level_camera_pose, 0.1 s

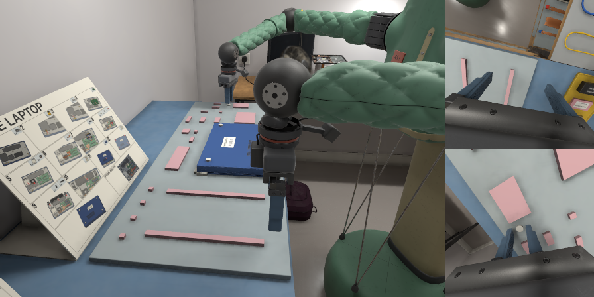R 22 429 1383, 0 100 0, -38 0 -93, 26. L 88 335 463, 0 100 0, -13 0 -99, 110. Base. Camera 467, -1 44 90, 100 1 0
R506607596500600500462500407026 L522584366500600500487500401110 B500500500

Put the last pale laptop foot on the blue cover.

R505610596
